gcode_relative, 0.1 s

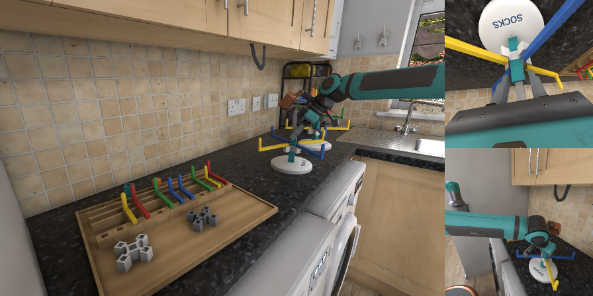R 740 59 137, 44 34 -83, -61 79 0, 39. Base. Camera 132 698 363, 85 -43 -31, -46 -89 -2

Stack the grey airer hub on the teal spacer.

G91 G1 X-3.7 Y-2.8 Z7.1
